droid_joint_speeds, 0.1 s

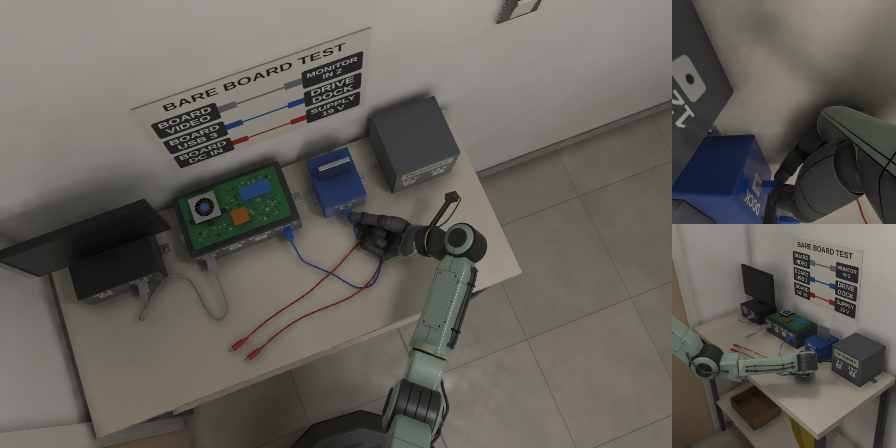R joints 36 33 61 54 -97 105, 702 -168 47, 63 77 0, -16 13 -98, 0, tips 18 45 148, 22 68 151, 8 54 76, -13 52 67. Torso joints 605. Camera 354 -27 1418, 25 -7 -97, -28 -96 0

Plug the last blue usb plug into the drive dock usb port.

[0.04, -0.10, 0.19, 0.01, -0.08, 0.05, 1.00, 0.000, 0.000, 0.000, 0.000, 0.000, 0.000, 0.000, 0.000, 0.000, 0.000, 0.000, 0.000, 0.000]
